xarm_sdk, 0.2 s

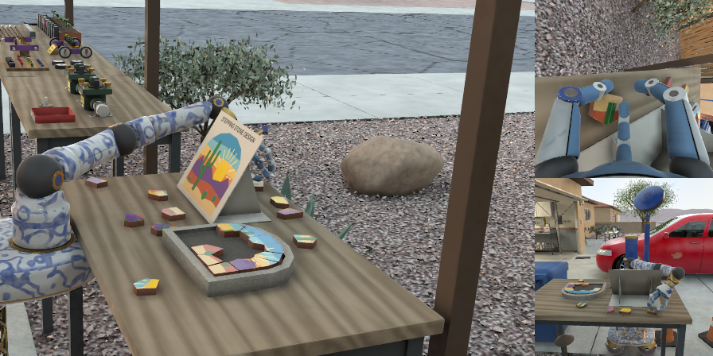R 723 136 51, 41 -63 -67, -54 -75 38, 36, tips 0 -26 147, 22 13 146, -22 13 147. Base. Camera -161 -1830 709, 40 87 -30, 92 -40 6
arm.set_servo_cartesian([723.2, 135.8, 50.5, 150.4, -40.1, -15.7])
arm.set_gripper_position(213)
arm.move_thumb(0.0, -26.3, 146.6)
arm.move_index(22.1, 12.9, 146.3)
arm.move_middle(-21.9, 12.9, 146.7)
base.move(0.0, 0.0, 0.0)

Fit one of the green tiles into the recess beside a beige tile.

arm.set_servo_cartesian([723.0, 115.6, 48.7, 147.5, -42.4, -13.8])
arm.set_gripper_position(211)
arm.move_thumb(0.0, -26.4, 146.6)
arm.move_index(22.1, 13.1, 146.3)
arm.move_middle(-21.7, 12.7, 146.1)
base.move(0.0, 0.1, 0.0)
